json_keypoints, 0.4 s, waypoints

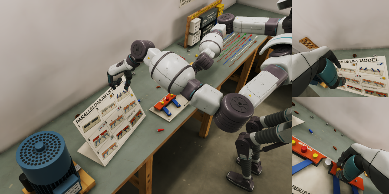R 585 229 80, -1 0 -100, 100 -3 -1, 15, tips 21 40 153, 34 76 154, 9 75 154. L 662 738 344, 0 0 -100, -78 -63 0, 22, tips 21 -29 153, 22 -87 155, 9 -54 93. Base. Camera -4 1363 1085, 47 -58 -67, -78 -63 0
{"right": {"points": [585.6, 228.6, 199.7, 567.4, 229.7, 79.8, 602.1, 228.5, 79.6], "thumb": [21.3, 40.3, 153.2], "index": [33.8, 75.6, 154.4], "middle": [9.1, 75.4, 154.3]}, "left": {"points": [661.4, 738.0, 464.0, 645.6, 724.8, 343.9, 678.1, 751.1, 344.0], "thumb": [20.9, -28.6, 152.8], "index": [22.2, -87.1, 155.0], "middle": [8.8, -54.4, 93.0]}, "base": [0.0, 0.0, 0.000]}

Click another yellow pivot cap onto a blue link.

{"right": {"points": [585.5, 228.9, 199.8, 572.5, 229.8, 79.8, 597.1, 228.9, 79.7], "thumb": [21.4, 46.2, 153.2], "index": [33.8, 70.6, 154.4], "middle": [9.1, 70.4, 154.3]}, "left": {"points": [661.2, 738.0, 463.9, 645.4, 724.7, 343.9, 678.0, 751.1, 344.0], "thumb": [21.1, -28.4, 152.9], "index": [22.3, -87.1, 154.9], "middle": [8.8, -54.4, 93.1]}, "base": [0.0, 0.1, 0.000]}
